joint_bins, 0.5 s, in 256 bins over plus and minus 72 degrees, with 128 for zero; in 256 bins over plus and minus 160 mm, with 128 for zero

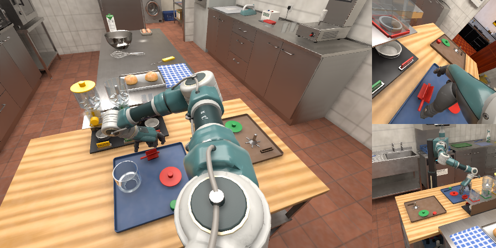R joints 77 74 -102 90 -113 98 -24, 398 -515 85, 3 -4 -100, -70 -71 1, 96, tips 15 -12 123, 24 106 124, 6 106 126, -10 40 66, -22 39 59. Torso joints 766. Base. Head -71 42. Camera 80 -85 674, 24 -70 -67, -95 -32 0

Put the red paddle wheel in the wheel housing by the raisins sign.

126 127 128 128 128 126 129 255 128 128 128 128 128 128 128 128 128 128 128 128 128 128 128 128 128 128 128 128 128
